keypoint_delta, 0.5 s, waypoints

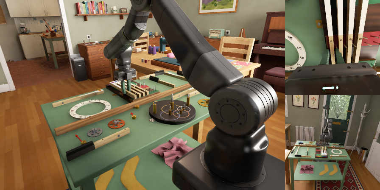R -105 366 917, 0 100 0, 81 0 59, 21. Base. Camera 410, -2 39 92, 100 4 0

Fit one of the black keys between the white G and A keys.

R499479495503500502496500497 B500500500
